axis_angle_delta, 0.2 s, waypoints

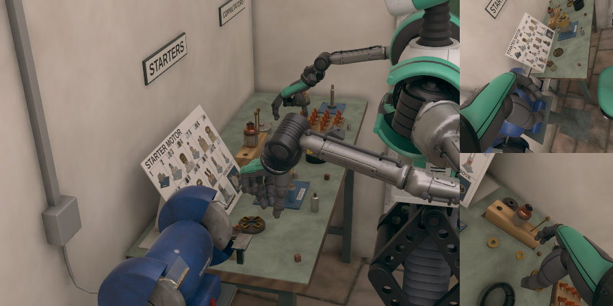R 444 -522 151, 0 1 -100, 100 1 0, 82, tips 15 -2 124, 24 95 125, 6 95 125, -10 40 66, -21 39 59. L 273 370 343, 0 -1 -100, -64 77 -1, 24, tips 15 -27 124, 23 -67 125, 6 -66 125, -10 -41 66, -21 -39 60. Base. Camera 2 1356 956, 30 -85 -44, -95 -31 -5

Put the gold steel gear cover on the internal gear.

right position: 0.2 -3.5 -1.7; rotation: 0.01 0.00 -1.00 9.5; gripper: 8.1; thumb: 0.0 0.0 0.0; index: 0.0 0.0 0.0; middle: 0.0 -0.1 0.0; ring: -0.1 0.0 0.0; little: 0.1 0.0 -0.1
left position: 0.0 0.0 0.0; gripper: 2.5; thumb: 0.0 0.0 0.0; index: 0.0 0.0 0.0; middle: 0.0 0.0 0.0; little: 0.0 0.0 0.0
base: 0.0 0.0 0.0
